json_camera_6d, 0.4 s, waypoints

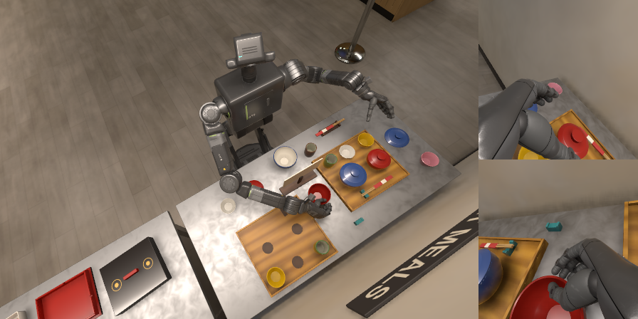R 440 218 1137, 66 -34 67, 60 77 -19, 13, tips 16 36 122, 21 63 124, 4 65 124, -12 66 122, -28 68 109. L 679 -203 1081, 14 99 9, -99 14 5, 96, tips 15 10 124, 21 -103 125, 4 -103 125, -13 -104 122, -28 -102 103. Base. Camera 1215, -10 -41 -91
{"right": {"position": [0.440, 0.218, 1.137], "rotation": [0.454, -0.530, -0.716, 0.603, 0.775, -0.191], "gripper": 0.013, "thumb": [0.016, 0.036, 0.122], "index": [0.021, 0.063, 0.124], "middle": [0.004, 0.065, 0.124], "ring": [-0.012, 0.066, 0.122], "little": [-0.028, 0.068, 0.109]}, "left": {"position": [0.679, -0.203, 1.081], "rotation": [-0.032, 0.097, -0.995, -0.989, 0.138, 0.045], "gripper": 0.096, "thumb": [0.015, 0.010, 0.124], "index": [0.021, -0.103, 0.125], "middle": [0.004, -0.103, 0.125], "ring": [-0.013, -0.104, 0.122], "little": [-0.028, -0.102, 0.103]}, "base": [0.000, 0.000, 0.000]}

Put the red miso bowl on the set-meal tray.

{"right": {"position": [0.441, 0.218, 1.138], "rotation": [0.454, -0.536, -0.711, 0.600, 0.774, -0.201], "gripper": 0.022, "thumb": [0.015, 0.028, 0.124], "index": [0.021, 0.065, 0.126], "middle": [0.004, 0.065, 0.125], "ring": [-0.013, 0.066, 0.122], "little": [-0.027, 0.068, 0.109]}, "left": {"position": [0.679, -0.202, 1.081], "rotation": [-0.033, 0.096, -0.995, -0.989, 0.139, 0.046], "gripper": 0.095, "thumb": [0.015, 0.010, 0.124], "index": [0.021, -0.103, 0.126], "middle": [0.004, -0.103, 0.125], "ring": [-0.013, -0.104, 0.121], "little": [-0.028, -0.102, 0.104]}, "base": [0.000, 0.000, 0.000]}
